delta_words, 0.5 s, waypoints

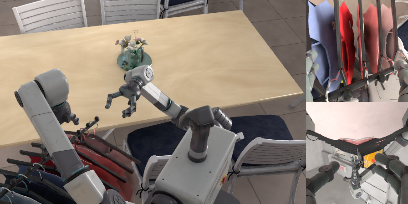R -65 1138 1002, -44 0 -90, 90 0 -44, 59, tips 0 -39 146, 12 37 146, -12 37 147. L -223 983 738, 0 100 0, 48 0 88, 126, tips 0 75 145, 12 -74 147, -12 -74 147. Camera 1728, 5 73 68, 100 -7 0

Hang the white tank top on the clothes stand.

done
